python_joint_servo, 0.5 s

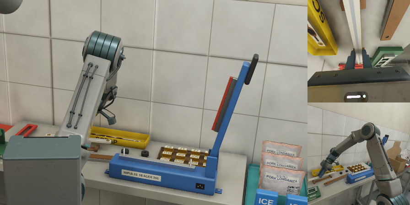R joints 30 36 22 100 27 49 73, 593 -9 891, 12 53 -84, -97 23 0, 17. Torso joints 449. Base. Camera -885 -93 1602, 92 -13 -36, -12 -99 5
arm.servo_j([0.532, 0.621, 0.387, 1.750, 0.473, 0.855, 1.268])
arm.gripper.move(0.017)
torso.move(0.449)
base.move(0.000, 0.000, 0.000)

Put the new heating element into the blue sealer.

arm.servo_j([0.580, 0.450, 0.367, 1.737, 0.489, 1.031, 1.317])
arm.gripper.move(0.000)
